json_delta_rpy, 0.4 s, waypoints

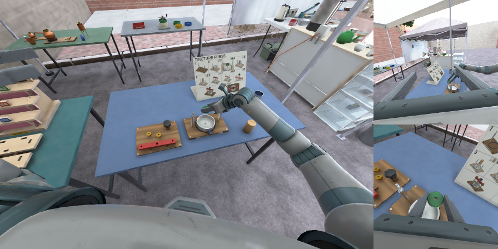R 682 -20 120, 42 54 -73, 80 -61 0, 51. L 370 438 515, 75 -65 -7, -65 -76 5, 128. Base. Camera 128 14 663, 60 9 -79, 16 -99 0

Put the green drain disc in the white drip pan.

{"right": {"position": {"x": -47.7, "y": -8.4, "z": -42.3}, "rotation": {"roll": 0.2, "pitch": 0.2, "yaw": 0.2}, "grip": 0.35}, "left": {"position": {"x": 0.1, "y": -0.3, "z": 0.1}, "rotation": {"roll": 0.1, "pitch": 0.0, "yaw": 0.0}}}
